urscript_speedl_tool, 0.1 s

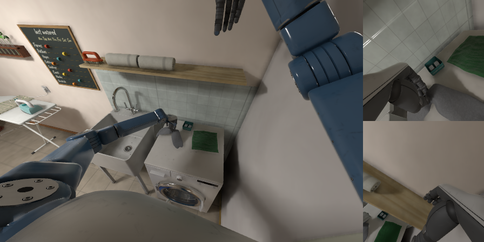R 168 52 670, 0 100 0, 34 0 94, 136, tips 21 -15 175, 30 148 177, 6 149 178, -18 150 173, -40 147 146. L -78 780 766, 0 100 3, -42 2 -91, 4, tips 22 -52 177, 29 -78 179, 6 -76 179, -18 -70 173, -40 -73 155. Camera 868, 0 67 75, 100 0 0

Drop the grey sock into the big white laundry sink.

speedl(in_tool([0.001, 0.000, 0.000, 0.00, 0.00, 0.00]), a=5) # right
rq_move(0) # right
set_thumb([0.000, 0.000, 0.000]) # right
set_index([0.000, 0.000, 0.000]) # right
set_middle([0.000, 0.000, 0.000]) # right
set_ring([0.000, 0.000, 0.000]) # right
set_little([0.000, 0.000, 0.000]) # right
speedl(in_tool([-0.011, 0.051, -0.195, 0.00, 0.00, 0.00]), a=5) # left
rq_move(255) # left
set_thumb([0.000, 0.000, 0.000]) # left
set_index([0.000, 0.000, 0.000]) # left
set_middle([0.000, 0.000, 0.000]) # left
set_ring([0.000, 0.000, 0.000]) # left
set_little([0.000, 0.000, 0.000]) # left
